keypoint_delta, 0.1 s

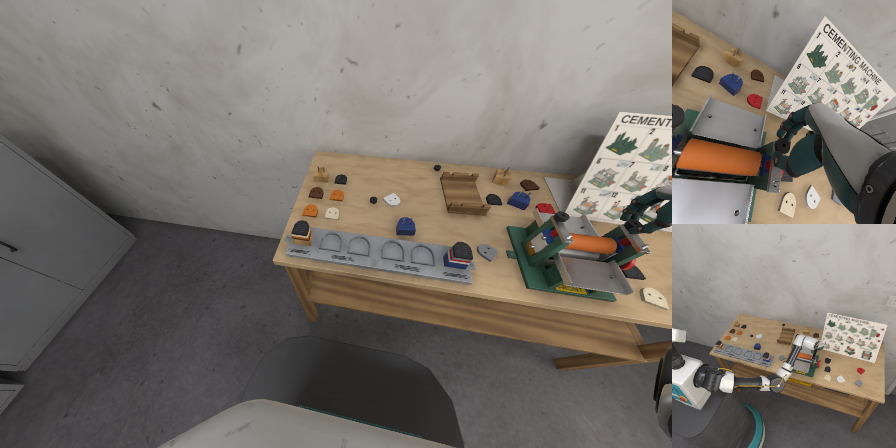R 676 424 309, -1 100 0, 44 1 90, 23, tips 15 29 123, 23 67 125, 6 67 124, -10 41 65, -21 39 59. Base. Camera 578, -2 80 60, 100 2 0

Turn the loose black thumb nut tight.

R499500500499501506503500494t500500502i501497501m500501501r500499501l500499501 B500500500
